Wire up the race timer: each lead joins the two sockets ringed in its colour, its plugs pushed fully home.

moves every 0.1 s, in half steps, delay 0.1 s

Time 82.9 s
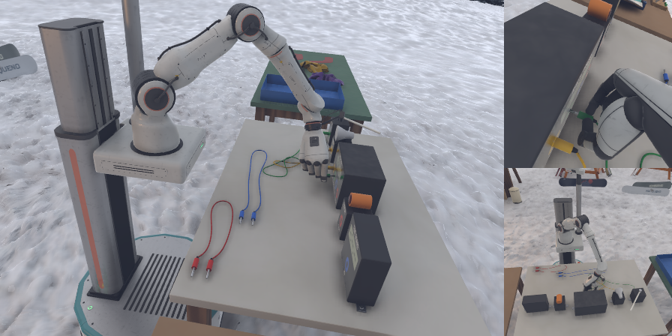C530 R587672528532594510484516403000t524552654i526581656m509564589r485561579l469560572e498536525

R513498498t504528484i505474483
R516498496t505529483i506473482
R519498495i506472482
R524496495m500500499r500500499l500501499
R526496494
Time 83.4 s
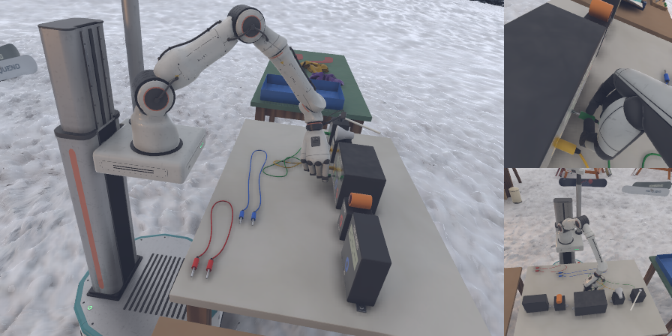C530 R588672528531594510484516403000t521553653i526581656m509564590r486561580l469559573e499537525

R528498495
R524498495
R526498494
R526498494
R516496496500500500500
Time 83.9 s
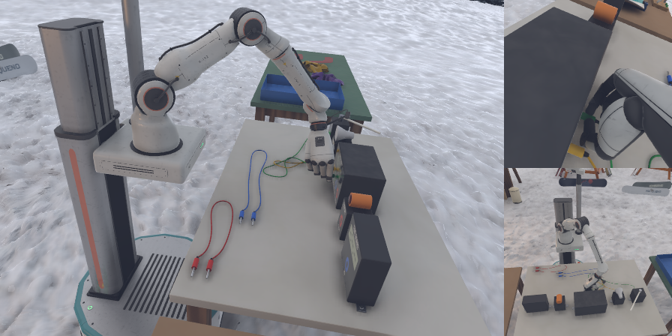C530 R592672527532594510484516403000t521553653i526580656m509564589r486561579l469560572e500539525

R516496496
R518498497
R518496497
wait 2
R513496498t508525486i505475484m500500499r500501499
R505496499t507521489i504479487l500500499
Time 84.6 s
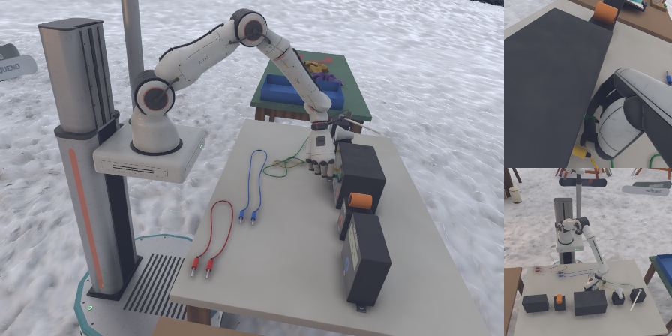C530 R593672527531594509483516403000t520553653i526580656m509564589r486561579l469560572e501540525

R500496500t506517492i503483490m500501498r499501498
R495496501t505513494i502486493
R493498500t505510495i502489494m500501500r500501500l501500500
Rt504508497i502491496m500500501
Rt503504499i501495498
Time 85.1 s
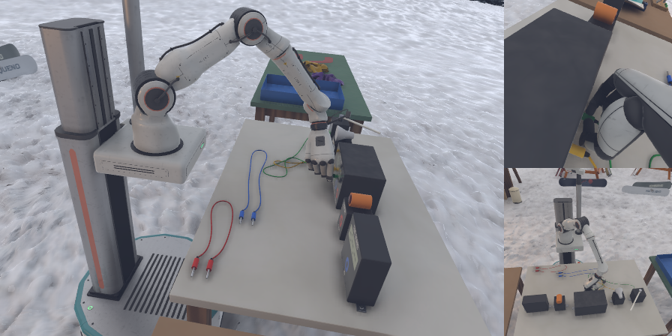C530 R592671527532594510483516403000t522553654i526580656m509565587r485561578l468560571e500539525

hold
Rt503505498i501494497r499500500
Rt501503499i501497499
Rt499500500i500499500r501500500
R498498499t499499500i500501500r501500500
Rt499498500i499502500
Rt500498500
Rt500497500i500503500
Rt501495500i500506499m500498506r499498505l501498505
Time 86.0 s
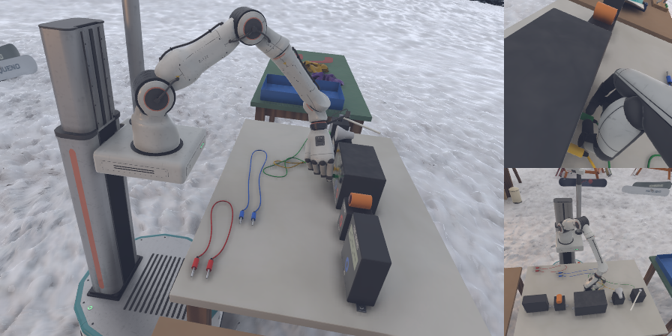C530 R592671528532594510484516403003t523550654i526583657m509565588r487562579l469560571e500539525

Ri499506499m500499508l500498504
R494488499i499503500m500499508r500497510l501497508
R488474500m500500509r500499506l501499504
R475460504m500499508r500501505
R458454506t501499500m500500503r500500503l500500502
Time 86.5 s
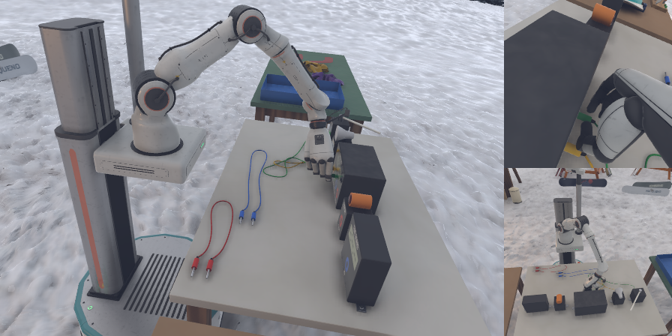C530 R591669528532594510484516403010t524545654i525589657m509563598r486558588l469556579e498537525

R438450508t501498501i500502500m500500503l500500502
R424450512r500499502l500500502
R420454511r500499502l501500502
R422462511t500499500m500499502l501500502
R435470509r500499502l501500502
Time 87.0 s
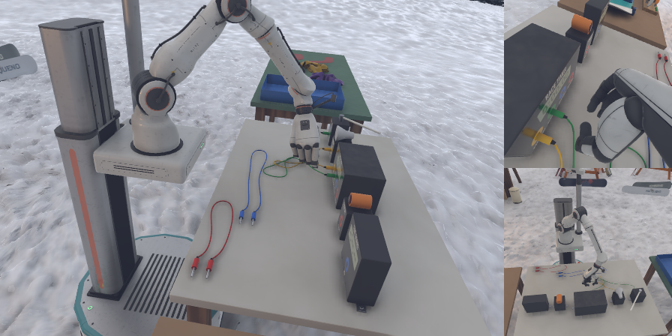C530 R574656530533594510484516403012t525543655i525591657m509563604r486558592l469556582e485522523

R445476508l500499502
R464486502
R486494501
hold
hold
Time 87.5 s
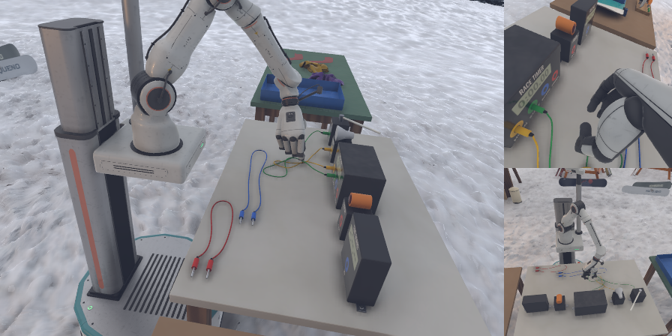C530 R562651532532594510484516403012t525543655i525591657m509562606r486557594l469555584e476516522

hold
hold
B498501500
B488503500
R497498498 B473507500
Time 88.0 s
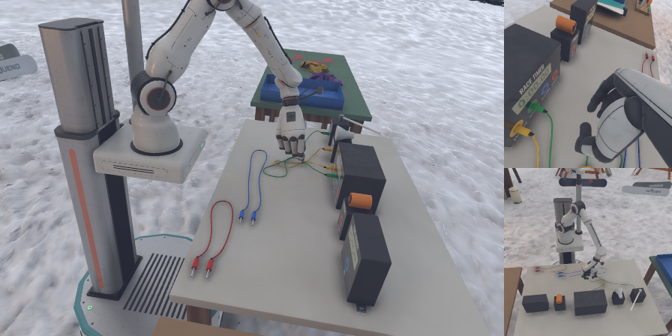C530 R562651532531594510484516403012t525543655i525591657m509562606r486557594l469555584e476516522

B460511500
B453513500
B453513500
B461511500
B475507500
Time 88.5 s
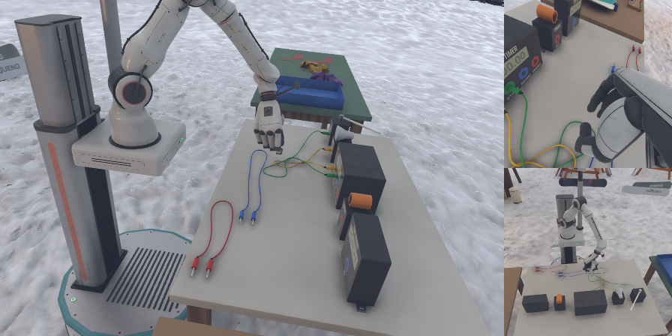C530 R540651542532594510484516403012t525543655i525591657m509562606r486557594l469555584e456516531

B490502501
hold
hold
hold
hold
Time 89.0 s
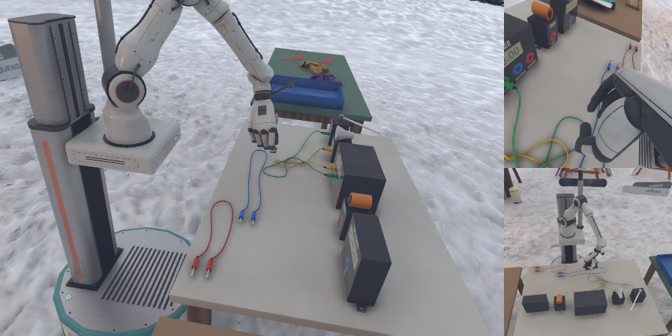C530 R536651543532594510484516403012t525543655i525591657m509562606r486557594l469555584e450516533

hold
hold
R497498494
R491502476
R484508456500502500500
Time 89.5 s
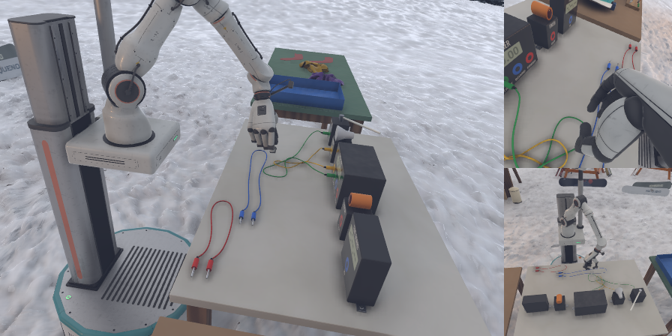C530 R536651542532594510484516403012t525543655i525591657m509562606r486557594l469555584e450516533

R479512437500512500500
R473514422498524503500
R476512426497538505500
R478512434497550505500
R479514440496554507500
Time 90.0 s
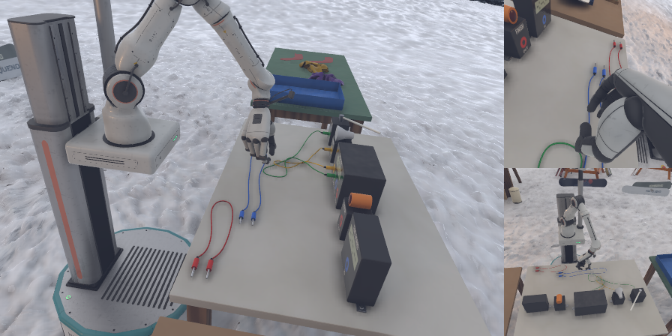C530 R530655524531595502462514408012t525543655i525591657m509562606r486557594l469555584e451515528

R481514441496556507500
R481514441498556508500
R482514439499554509500
R482514439499554509500
R482514439500554507500
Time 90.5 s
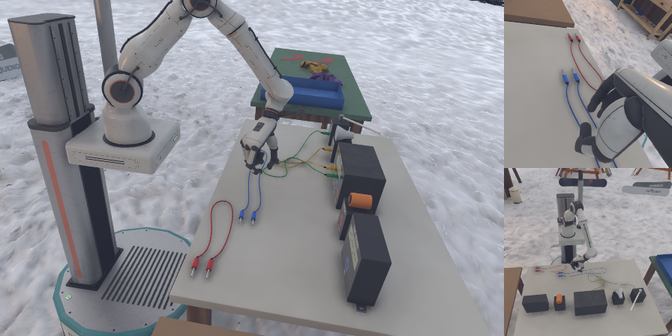C530 R525659507520597487420508440012t525543655i525591657m509562606r486557594l469555584e462522523

R482516439500554507500
R482518439502552508500
R484520440503552506500
R485518443504550505500
R484520444502542504500
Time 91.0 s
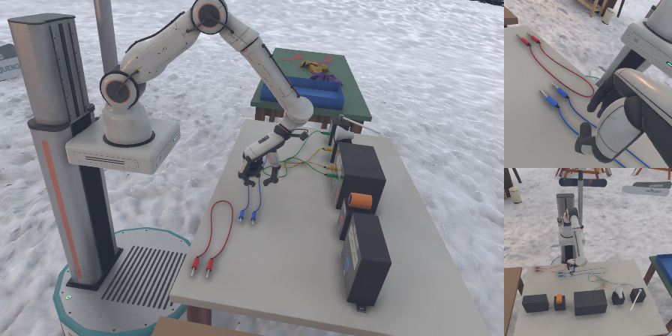C530 R520664490505598482401502488012t525543655i525591657m509562606r486557594l469555584e473531511

R485524445502534504500
R488528452502520501500
R490528462500508500500
R493516480500502500500
hold
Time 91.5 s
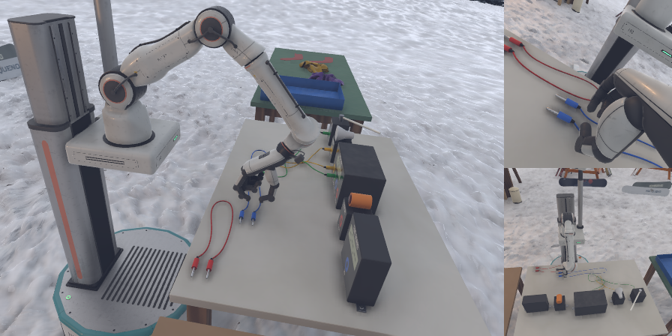C530 R517672478498599483401500510012t525543655i525591657m509562606r486557594l469555584e477538499

R498496499
hold
R497500498t500503500i500497500
R498506487t500501499i500498499l501500500
R497510473t500504499i500496499m500500498r500500498l501500499
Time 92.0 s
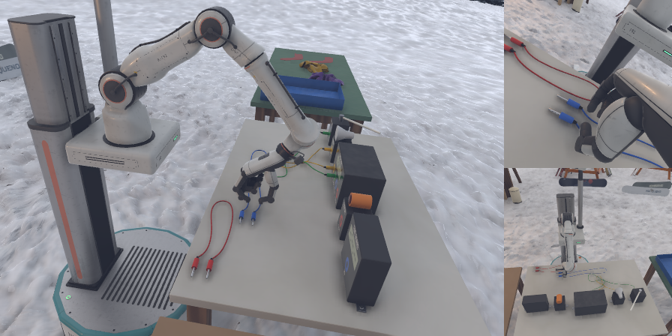C530 R517672477498599483401500510010t525544655i525590657m509562606r486557594l469555584e477538499

R496512463498502499500t500504500i500496500m499500500r499500500l501500500
R495516465t500501500i500498500m499500500
R499522478i500499500r500500501l500500501
R502524492t500499500i500499500
R505516499t500503499i501496499m500501498r500500498l500500498
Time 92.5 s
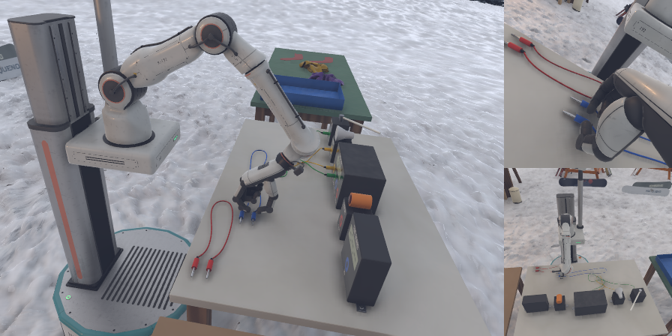C530 R517677469498598483401500511007t525546654i525587656m508561605r486557594l470555584e479541495

R507508500t500501500i500499500m500501501r500500501l501500500
R510502499t500503499i500497499m500500499r500500499l501500499
R510502499t500500501i500501501m500500502r500500501l500500501
R511502497l500500501
R511504497i500501500
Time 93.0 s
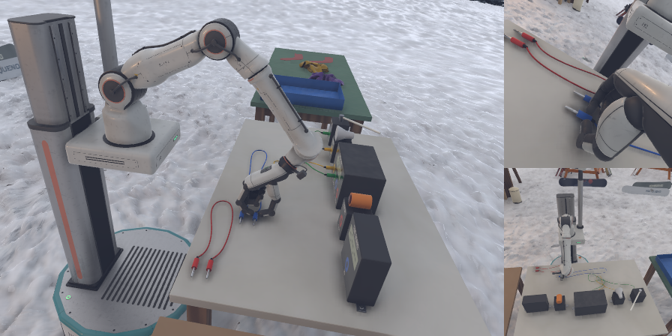C530 R519679469498598482401500511004t525548654i526585657m509561604r486557593l470555584e481545495

R510504499
R504506500
R500506500
R496506500
hold
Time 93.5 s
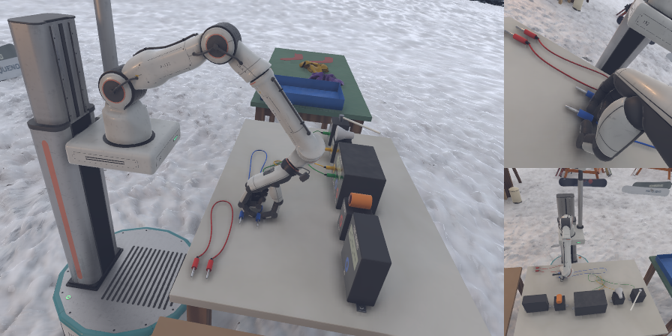C530 R521681469498598482401500511005t525548655i526586656m509562605r486557594l470555585e482547494

hold
hold
Rt500501500i500499500
Rt500505500i500495500
hold
Ri500495500
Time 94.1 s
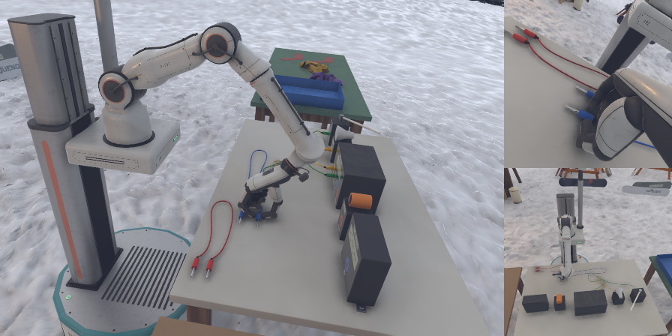C530 R521681469498598482401500511003t525549654i526585656m509562605r486557594l470555585e482547494

R498502499t500501499i500498499l500500499
Rt500505497i501494497m500500496r500501496l501501497
R500504500t501510495i502490494r500500496l501501496
Rm500500495r500500496l501501496
Rt501510496i502490496m500500495r500500496l501501496
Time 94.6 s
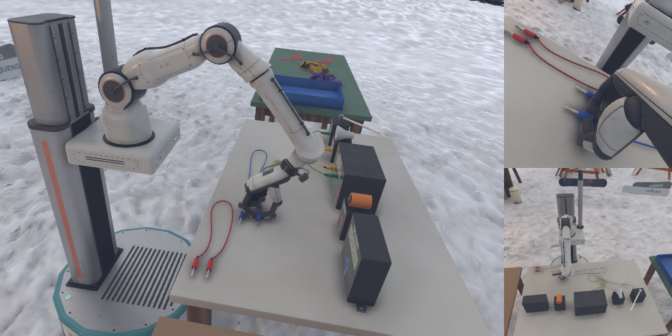C530 R521682469498598482401500511000t525552653i526582656m509562602r486557591l470556582e482547494

Ri502490496r500500496
R498502499m500500496r500501496l500501497
Rm500500496r500501496l500501497
R498504499
Rm500500496r499501496l500501497
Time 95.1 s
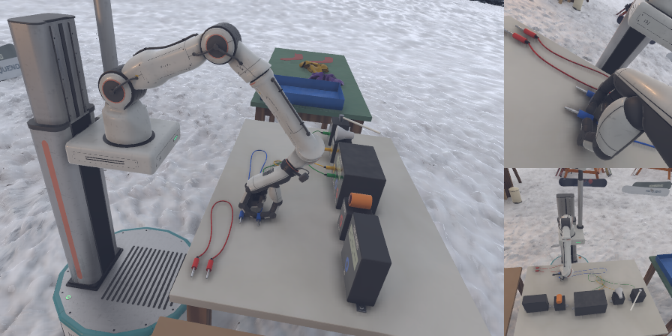C530 R521682469498598482401500511000t525552653i526582656m509562595r486558585l470558577e482547494

Rm500500496l500501497
hold
Rm500502498r500502498
hold
R498492499
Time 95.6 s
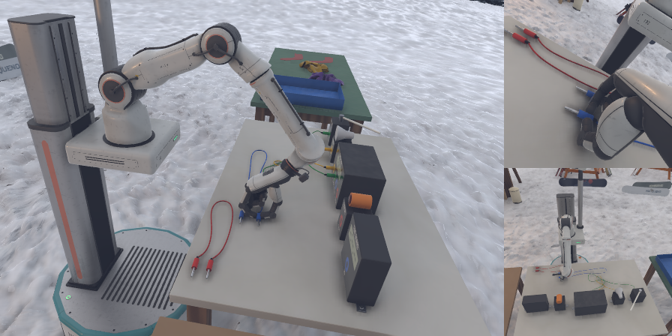C530 R521682469498598482401500511000t525552653i526582656m509563590r486560580l469559573e482547494

R497478501
R502454504
R508434509500498500500
R515424522500486500500
R525426537501470498500
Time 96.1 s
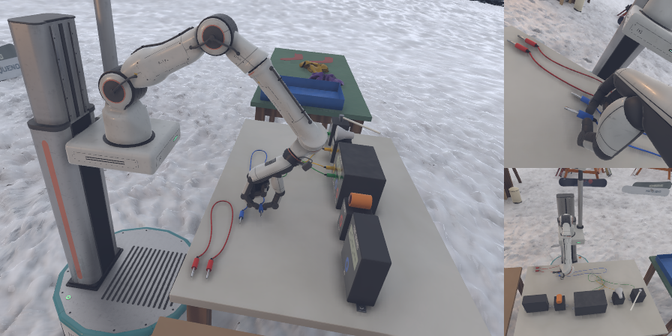C530 R522671470499598482400501509000t525552654i526582656m509564590r486560580l469559573e479542496

R535438548500458496500
R539456552500452496500
R542474559500448496500
R546486561500448496500
R547496559501448494500
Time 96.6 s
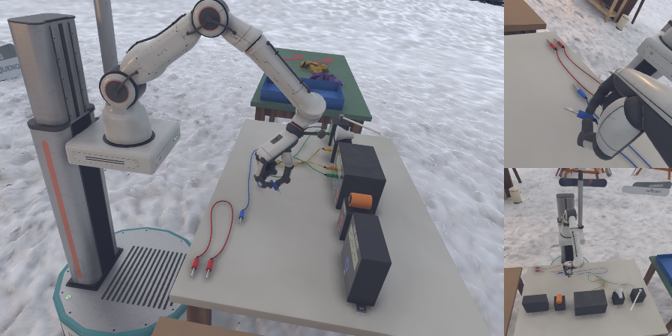C530 R534658485510598486406505466000t525552654i526582656m509564590r486560580l469559573e474532508

R545504558503448495500
R545508558503448495500
R549508556504450493500
R551512552506448494500
R551514548505448496500
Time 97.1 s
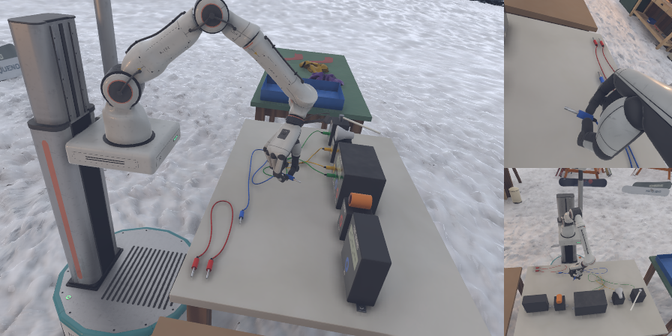C530 R548660502519598496434510426000t525552654i526582656m509564590r486560580l469559573e472531518

R553520544505450496500
R553524540507452495500
R554528531506458497500
R554532522505466496500
R549534512504480498500
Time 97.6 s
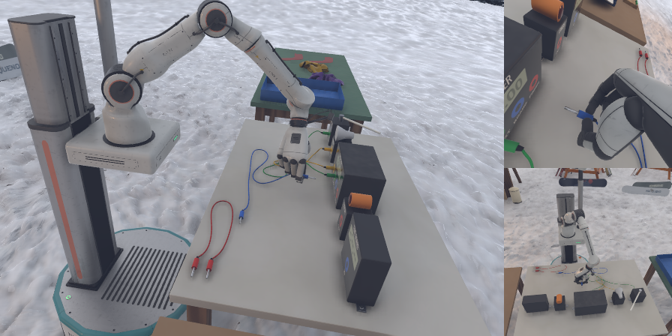C530 R562667514519598509473515405000t525552654i526582656m509564590r486560580l469559573e475535523

R539530504502492497500
R523520497
R507506495
hold
hold
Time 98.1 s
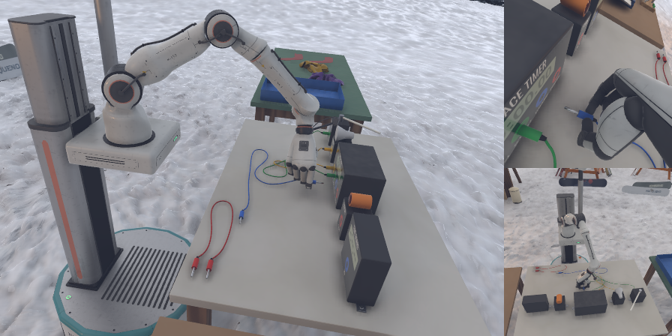C530 R570673515520597512479516404000t525552654i526582656m509564590r486560580l469559573e479542524

hold
Rt502510495m500500499r499501499
R501498498
R512496500500504500500
R523494500501508503500
R529496498
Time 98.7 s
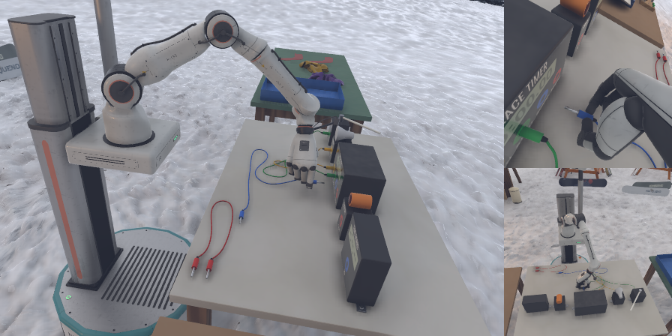C530 R572672515520597511477516404000t525552654i526582656m509564589r485561580l469559573e481545524

R529498494500502500500
R527498493
R524496495
R519498495
R515498495
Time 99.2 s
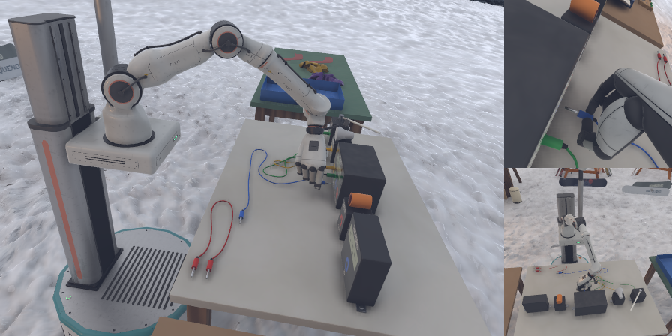C530 R579672515519598511475516405000t525552654i526582656m509564589r485561580l469559573e484550524

R511498497
R508496498
R505498499
R504498498
R504498498
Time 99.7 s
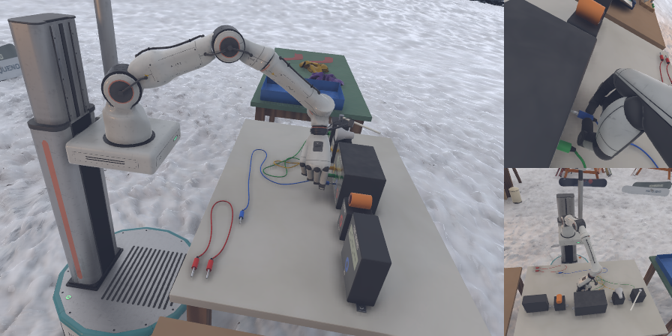C530 R583672514520597511475516404000t525552653i526582656m509564589r485561580l469559573e485553523

hold
hold
R499498497
hold
R498498499
hold
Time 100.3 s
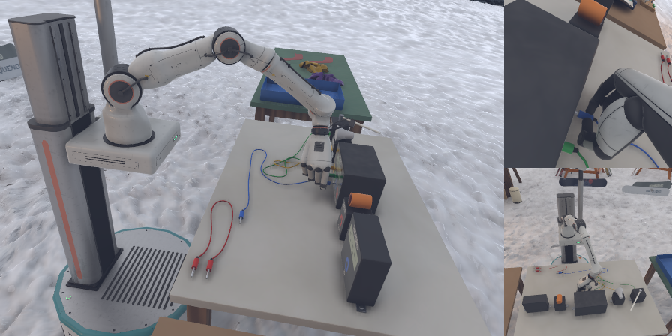C530 R584672514520597511475516404000t525552653i526582656m509564589r485561580l469559573e486554523

R501498498t502518491i503483490m500500502r500500501
R509498496t504527485i505474483
R515498495t504528484i505473482m500500501
R521496496t505529484i505472482m500500499r500501499
R526496494i506472482
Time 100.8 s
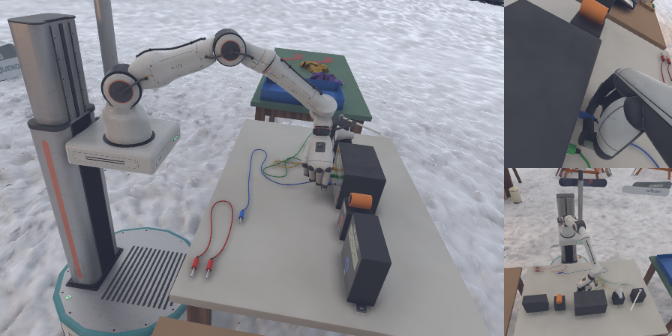C530 R585673514519597511475516405000t523554653i526581656m509564591r485561581l469559573e486556523

R525498493
R525498493
R527496493
R527496493499498497500
R527494493
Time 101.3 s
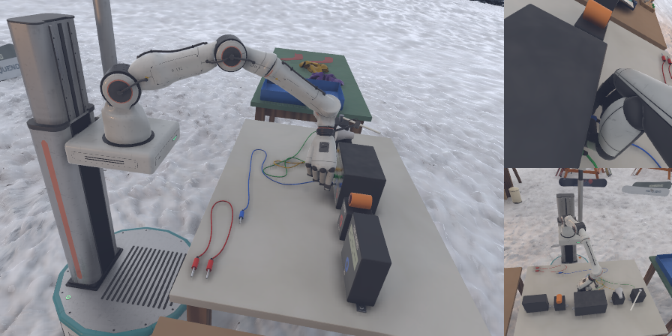C530 R588672513520597511474516405000t517555652i526581656m509564589r486561580l469559573e488560523

R517496494501500498500
R512494495
R512494495
R515494495
hold
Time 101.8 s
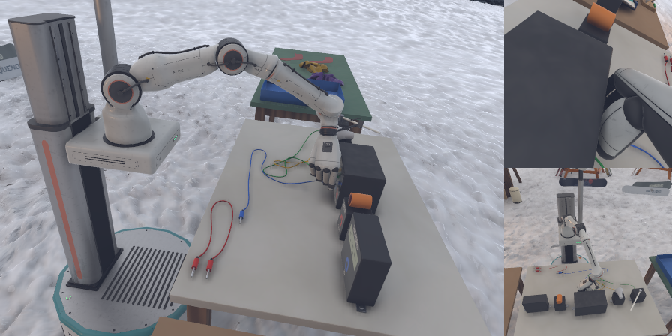C530 R591672513521597511473516405000t518555653i526581656m509564589r486561580l469559573e489562523

hold
hold
R510494494
R515494495
R516494493
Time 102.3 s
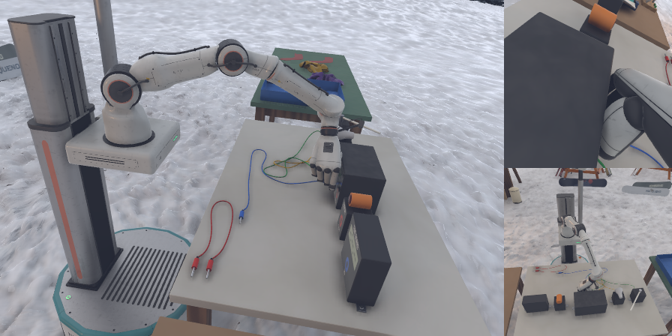C530 R592672513521597511474516405000t518555653i526581656m509564589r486561580l469559573e489563523

R516494493
R515494495
hold
hold
R510494494t510524487i506475484m500501499r500501499l500501499
R502494497t509520489i505478487m500501498r500501498
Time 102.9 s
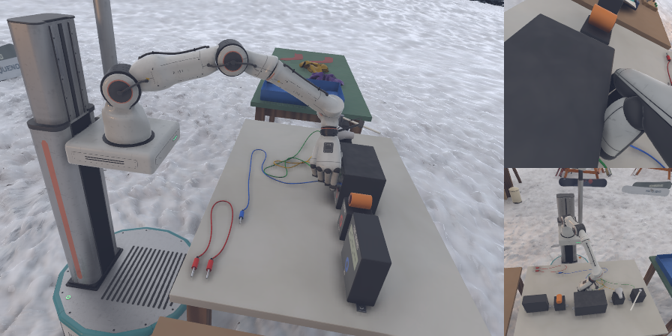C530 R593672513523597510474516405000t518555653i526581656m509564589r486561580l469559573e489563523

R495494497t509516492i504482490l500501499
R488494497t508512495i503486493
R488494497t506510496i501489494
Rt503509496i497491495m500500501l501499500
R494498499t503508496l501499501
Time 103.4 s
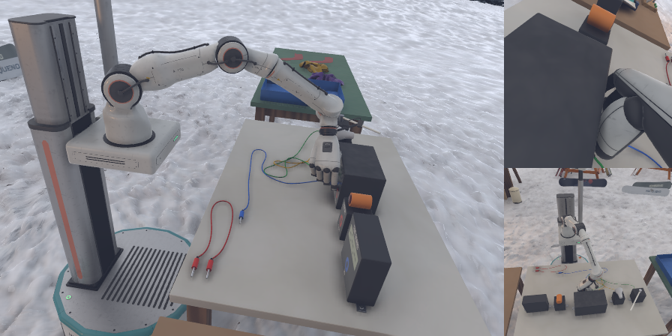C530 R592671513522597511474516405000t522553654i528581656m509565588r486562578l468560571e488560523

R494498499i500492496r500500501
Rt503508496
Rt501504498i500496498r499500500
R497498498t499500500i501500500r500500499l500500499
Rt500499500i501501500
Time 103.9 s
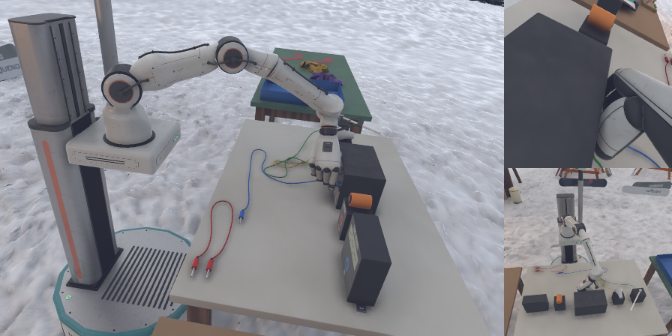C530 R591671513521597511474516405000t523552654i526581657m509565588r486561579l468559572e488561523

Rt500499500i501502500
Rt500498500i500502500
Rt500497500i500503500
Rt500494500i499505500m500498506r500500504l501497503
Rt501495500m500499508r500498505l501497507
R494484499i498503500m500499508r500497510l501498506
R487468502t501499500m500500509r500498505l501499508
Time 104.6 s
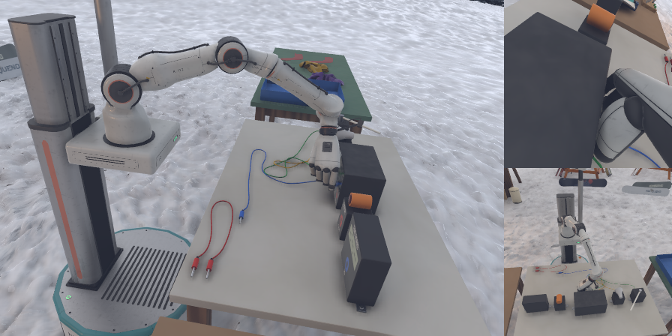C530 R591671513521597511474516405008t523546654i526587657m509563594r486561582l469557574e488561523

R469450505m500499508r500497506
R448446507i500501500m500498506r500498505l501499506
R423452502498506499500t500498500i500502500m500500503l501500503
R401466496497512501500m500500502r500500503
R395482486498528503500
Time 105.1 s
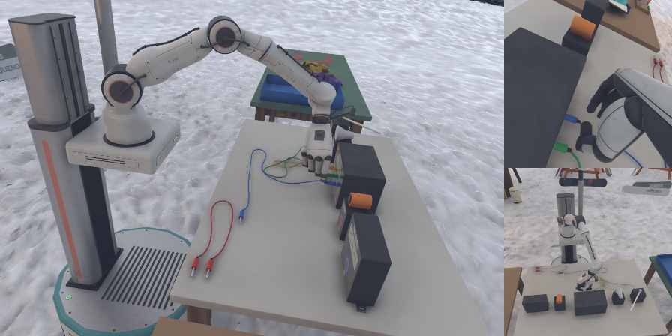C530 R580660514523597510473516405010t524544654i525589657m509561604r486556592l470555584e480543523

R401494475497546505500
R407502469494554506500
R413504466494554506500
R414506465496556507500
R415506463496556507500
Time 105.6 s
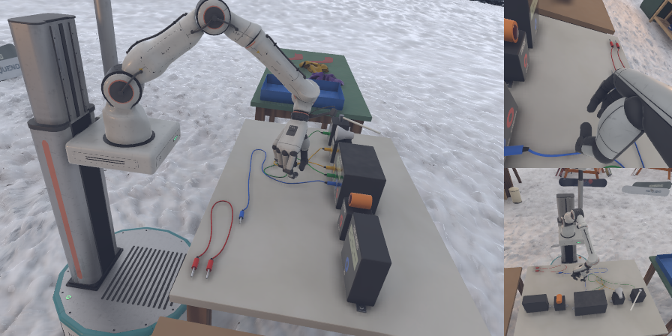C530 R554658506523597497438512423012t524543654i525591657m509562605r486557593l470556584e473533521

R416508461497556510500
R419508460497556510500
R420510459498556508500
R418514458499556509500
R424516456500554507500
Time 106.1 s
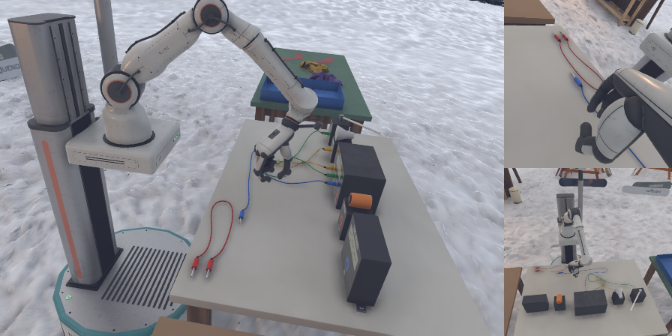C530 R531661495512598485407506464012t524543654i525591657m509562605r486557593l470556584e472531514

R428518456500552507500
R433522457500544507500
R437530457501534505500
R453532461501520503500
R470532469501510503500
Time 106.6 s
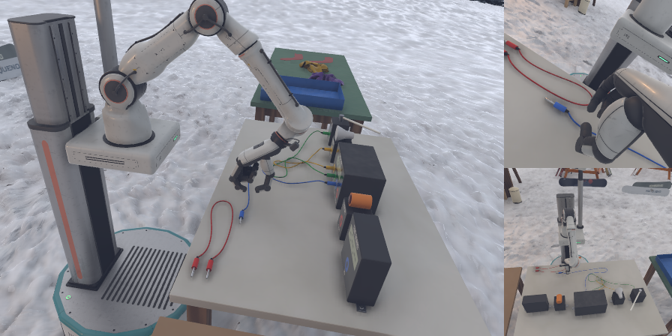C530 R512667483500598482400501507012t524543654i525591657m509562605r486557593l470556584e472531503

R485520482
hold
hold
hold
hold
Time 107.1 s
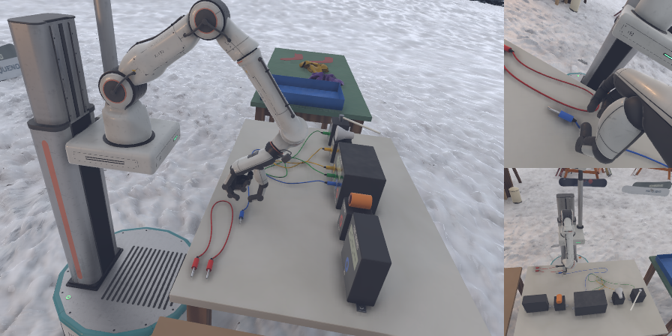C530 R507671479498598483401500512012t524543654i525591657m509562605r486557593l470556584e474533499

R500500500
hold
R500500500
hold
hold
R495504485t500503500i500498499
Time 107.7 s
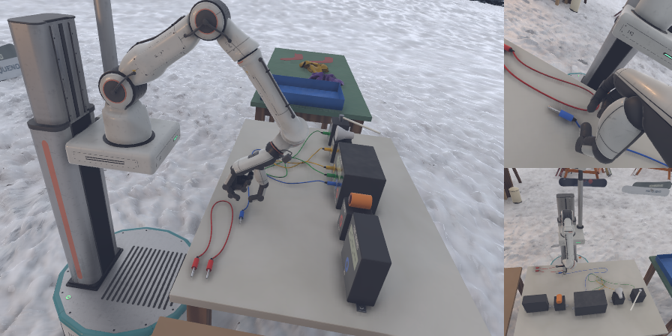C530 R508672479498598483401500511012t524543654i525591657m509562605r486557593l470556584e474533500

R492510470501498498500t500502500
R490514462t500504499i500496499m500500498r500501499l500500499
R490516462t500503500i500496500m500500501r500500501l500500501
R495522476t500501499i500498499m500500499r499500500l500500499
R501524491t500499501i500499501m500500501r499500501l500500501
